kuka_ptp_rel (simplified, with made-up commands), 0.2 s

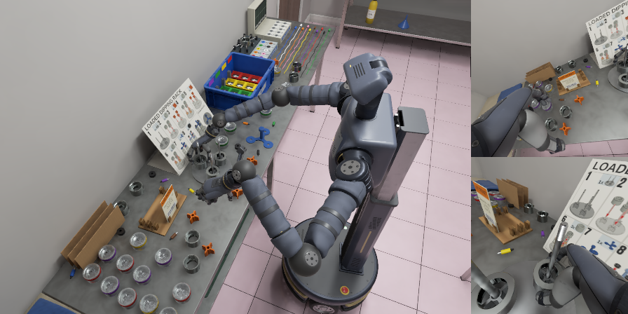R joints 70 17 -85 45 97 -34 11, 723 -45 50, -10 44 -89, 97 25 1, 63, tips 15 8 124, 24 85 125, 7 86 126, -10 43 56, -22 42 51. L joints 66 68 -40 114 69 -89 45, 520 329 313, 1 -10 -100, -100 -10 0, 80, tips 15 1 124, 23 -94 125, 6 -94 125, -10 -40 66, -21 -39 59. Torso joints 721. Base. Camera 263 1006 1305, 17 -65 -74, -98 -22 -4

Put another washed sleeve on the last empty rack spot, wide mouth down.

R: GRIP(76.3)
R: SET_thumb({thumb_x -0.1, thumb_y -6.3, thumb_z 0.0})
R: SET_index({index_x 0.0, index_y 5.2, index_z 0.1})
R: SET_middle({middle_x 0.0, middle_y 5.1, middle_z 0.0})
R: SET_ring({ring_x 0.1, ring_y -1.2, ring_z 2.4})
R: SET_little({little_x -0.4, little_y -1.0, little_z 0.9})
L: GRIP(80.6)
